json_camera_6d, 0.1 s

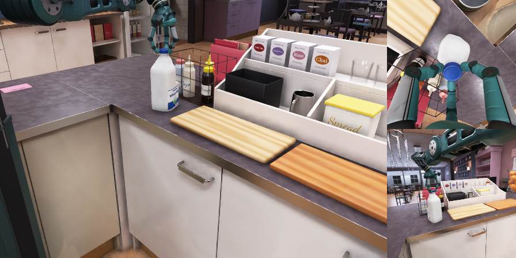R -115 -317 1276, -1 90 45, -81 -27 52, 38, tips 0 -26 152, 25 15 152, -23 13 152. Camera 1430, 2 -90 -44
{"arm": {"position": [-0.115, -0.317, 1.276], "rotation": [-0.585, 0.354, -0.730, -0.811, -0.271, 0.519], "gripper": 0.038, "thumb": [0.000, -0.026, 0.152], "index": [0.025, 0.015, 0.152], "middle": [-0.023, 0.013, 0.152]}}

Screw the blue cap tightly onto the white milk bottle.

{"arm": {"position": [-0.116, -0.317, 1.276], "rotation": [-0.585, 0.352, -0.730, -0.811, -0.272, 0.519], "gripper": 0.041, "thumb": [0.000, -0.028, 0.152], "index": [0.027, 0.016, 0.152], "middle": [-0.025, 0.014, 0.152]}}
